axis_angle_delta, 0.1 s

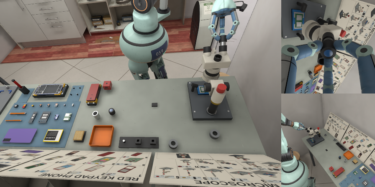R 446 5 1102, 51 -51 -70, 28 -67 69, 25, tips 0 -20 146, 18 10 146, -18 11 146. Base. Camera 682 -597 1514, -52 33 -79, 67 74 -13

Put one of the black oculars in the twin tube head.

position: 0.1 -0.1 -0.2; gripper: 1.0; thumb: 0.0 1.1 -0.5; index: -1.4 -0.8 -0.7; middle: 1.3 -0.8 -0.6
base: 0.0 0.0 0.0
